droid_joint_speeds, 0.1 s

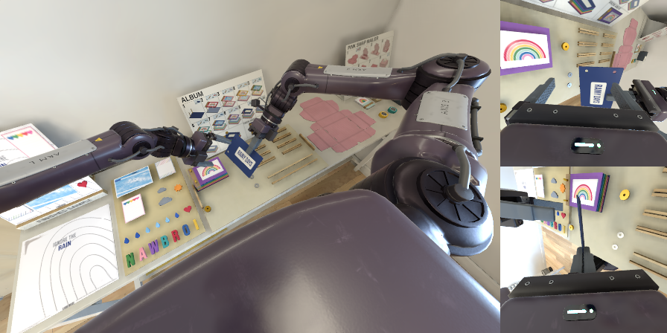R joints 95 72 -108 105 -58 33 114, 435 -230 210, -7 63 -78, 21 -75 -63, 1. L joints 89 21 -109 89 -28 15 -17, 495 -126 197, -1 -71 -71, -1 -71 71, 110. Torso joints 804. Base. Head -31 58. Camera 116 -39 701, 45 -27 -85, -51 -86 0

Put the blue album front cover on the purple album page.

[-0.36, 0.01, 0.05, 0.18, 0.65, -0.22, 0.81, 1.00, -0.08, -0.10, 0.01, -0.09, 0.01, -0.04, -0.03, 0.00, 0.031, 0.000, 0.000, 0.00, 0.00, 0.00]
